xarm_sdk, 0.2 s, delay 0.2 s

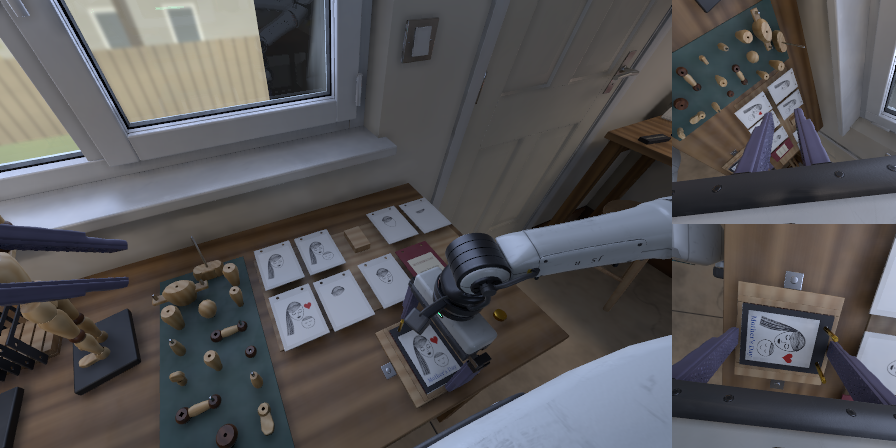R 277 -277 29, 0 0 -100, 100 3 0, 128. L 416 126 321, 45 -45 -77, 80 -17 57, 30. Base. Camera 145 -32 571, 66 -27 -70, -38 -92 0
right.set_servo_cartesian([277.3, -276.9, 29.2, -179.9, -0.1, 91.5])
right.set_gripper_position(850)
left.set_servo_cartesian([415.6, 125.9, 321.0, 143.3, 16.5, 66.1])
left.set_gripper_position(199)
base.move(0.0, 0.0, 0.0)

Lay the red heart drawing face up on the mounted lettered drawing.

right.set_servo_cartesian([296.8, -253.1, 76.6, -180.0, 0.0, 91.5])
left.set_servo_cartesian([433.1, 174.7, 364.4, 147.8, 19.9, 80.8])
left.set_gripper_position(92)
base.move(-0.2, 0.0, 0.0)
